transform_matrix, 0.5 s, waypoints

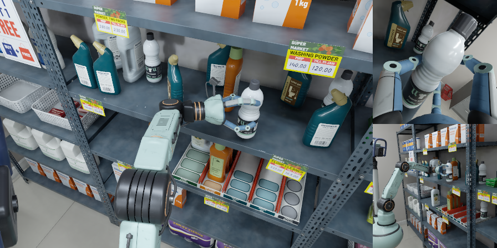R 639 -55 522, 49 -87 1, -87 -49 3, 77, tips 0 -36 147, 40 33 147, -42 32 147. Base. Camera -38 -141 1071, 66 30 -69, 41 -91 0
matrix: 0.025 -0.869 0.495 0.639 0.026 -0.494 -0.869 -0.055 0.999 0.035 0.011 0.522; gripper: 0.077; thumb: 0.000 -0.036 0.147; index: 0.040 0.033 0.147; middle: -0.042 0.032 0.147
base: 0.000 0.000 0.000

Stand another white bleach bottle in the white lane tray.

matrix: 0.019 -0.843 0.537 0.607 0.034 -0.537 -0.843 -0.073 0.999 0.035 0.019 0.522; gripper: 0.061; thumb: 0.000 -0.010 0.138; index: 0.031 0.016 0.145; middle: -0.032 0.016 0.145
